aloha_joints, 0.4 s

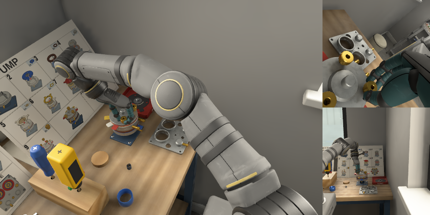R joints -143 -64 -134 48 -51 115 165, 478 -203 107, 1 -1 -100, -98 -18 0, 10, tips 11 28 104, 20 51 106, 4 50 106. Torso joints 574. Base. Camera 143 204 638, 33 -64 -69, -90 -43 -3
[-2.501, -1.126, -2.345, 0.840, -0.886, 2.008, 2.877, 0.12, 0.011, 0.028, 0.104, 0.020, 0.051, 0.106, 0.004, 0.050, 0.106, 0.574, 0.000, 0.000, 0.000]

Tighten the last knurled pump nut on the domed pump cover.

[-2.452, -1.032, -2.318, 1.052, -0.989, 1.894, 2.685, 0.16, 0.011, 0.026, 0.104, 0.020, 0.053, 0.106, 0.004, 0.051, 0.106, 0.574, 0.000, 0.000, 0.000]
